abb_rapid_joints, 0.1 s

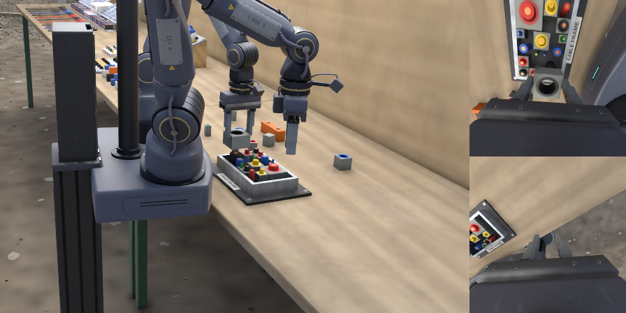R joints 17 -9 4 122 -21 63 13, 290 -322 1082, 0 0 -100, -30 -95 0, 33. L joints -18 23 11 132 -35 41 -21, 296 95 974, 0 0 -100, -98 -19 0, 58. Torso joints 575. Base. Camera -196 -1515 1534, 27 90 -35, 96 -27 5
T_ROB_R: MoveAbsJ [17.5,-8.9,4.2,122.3,-21.1,63.3,13.1], vmax, fine, tool0;
T_ROB_R: g_MoveTo 33.2;
T_ROB_L: MoveAbsJ [-17.9,23.0,11.4,131.7,-34.6,41.1,-21.0], vmax, fine, tool0;
T_ROB_L: g_MoveTo 58.3;
Set_torso [575.3];
Set_base [0.0,0.0,0.0];

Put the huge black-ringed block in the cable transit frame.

T_ROB_L: MoveAbsJ [-20.3,25.4,11.6,131.4,-35.5,40.1,-18.2], vmax, fine, tool0;
T_ROB_L: g_MoveTo 48.5;
